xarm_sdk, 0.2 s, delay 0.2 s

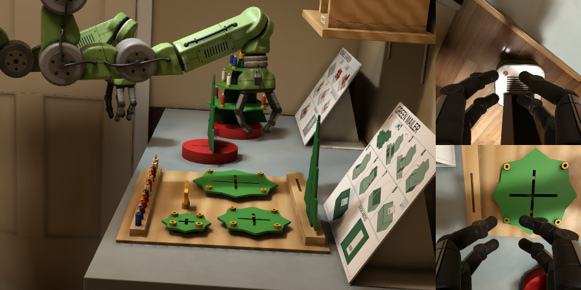R 525 -377 152, 0 -18 -98, -86 50 -9, 28, tips 18 -22 146, 18 22 146, -18 22 146, -18 -22 147. L 373 109 89, 0 0 -100, 0 -100 0, 26, tips 18 21 146, 18 -21 147, -18 -21 147, -18 21 147. Base. Camera -507 -1801 578, 52 81 -26, 85 -53 6
right.set_servo_cartesian([524.8, -376.9, 152.2, -174.7, -9.3, -121.0])
right.set_gripper_position(188)
right.move_thumb(18.4, -21.7, 146.1)
right.move_index(18.4, 22.1, 146.5)
right.move_middle(-18.4, 22.1, 146.4)
right.move_ring(-18.4, -22.1, 146.6)
left.set_servo_cartesian([372.6, 108.6, 89.1, -180.0, 0.1, 0.0])
left.set_gripper_position(176)
left.move_thumb(18.4, 21.1, 146.4)
left.move_index(18.4, -20.9, 146.8)
left.move_middle(-18.4, -20.9, 146.8)
left.move_ring(-18.4, 20.9, 146.8)
base.move(0.0, 0.0, 0.0)

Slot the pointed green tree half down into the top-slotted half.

right.set_servo_cartesian([522.5, -475.1, 135.5, -176.3, -29.0, -122.7])
right.set_gripper_position(189)
right.move_thumb(18.4, -21.0, 146.0)
right.move_index(18.4, 22.3, 146.4)
right.move_middle(-18.4, 22.2, 146.4)
right.move_ring(-18.4, -21.8, 146.6)
left.set_servo_cartesian([372.4, 108.7, 88.9, -180.0, 0.1, 0.0])
left.set_gripper_position(177)
left.move_thumb(18.4, 20.6, 146.3)
left.move_index(18.4, -21.3, 146.9)
left.move_middle(-18.4, -21.3, 146.9)
left.move_ring(-18.4, 21.3, 146.9)
